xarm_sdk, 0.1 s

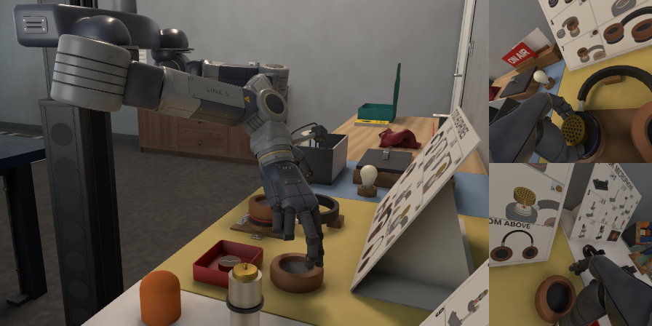R 483 -379 64, 0 0 -100, 51 -86 0, 95, tips 15 -8 124, 24 102 126, 6 102 125, -10 40 66, -21 40 59. L 450 -26 50, 1 -1 -100, -95 -30 0, 47, tips 15 -17 124, 24 -79 125, 6 -79 125, -10 -40 66, -21 -39 59. Base. Camera 492 -1018 373, -15 96 -26, 99 16 1
right.set_servo_cartesian([482.5, -378.9, 64.1, 179.9, 0.0, 30.4])
right.set_gripper_position(842)
right.move_thumb(15.1, -8.3, 124.2)
right.move_index(23.9, 101.6, 125.7)
right.move_middle(6.4, 102.0, 125.4)
right.move_ring(-9.7, 40.4, 66.1)
right.move_little(-21.1, 39.5, 59.4)
left.set_servo_cartesian([449.7, -25.7, 50.1, -179.8, -0.6, -72.6])
left.set_gripper_position(420)
left.move_thumb(15.2, -16.8, 124.1)
left.move_index(23.6, -79.1, 125.2)
left.move_middle(6.3, -79.2, 124.6)
left.move_ring(-9.7, -40.0, 65.5)
left.move_little(-21.4, -39.2, 59.0)
base.move(0.0, 0.0, 0.0)

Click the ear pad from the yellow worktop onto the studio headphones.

right.set_servo_cartesian([482.4, -378.6, 63.8, 179.9, 0.0, 30.4])
right.set_gripper_position(841)
right.move_thumb(15.1, -7.9, 124.2)
right.move_index(23.9, 101.7, 125.9)
right.move_middle(6.3, 101.5, 125.1)
right.move_ring(-9.8, 40.4, 65.9)
right.move_little(-21.7, 39.6, 59.0)
left.set_servo_cartesian([449.6, -25.2, 49.3, -180.0, -0.2, -73.7])
left.set_gripper_position(265)
left.move_thumb(18.2, -53.5, 112.6)
left.move_index(21.6, -60.8, 121.8)
left.move_middle(5.3, -62.3, 119.7)
left.move_ring(-9.7, -40.0, 62.3)
left.move_little(-20.9, -39.1, 56.1)
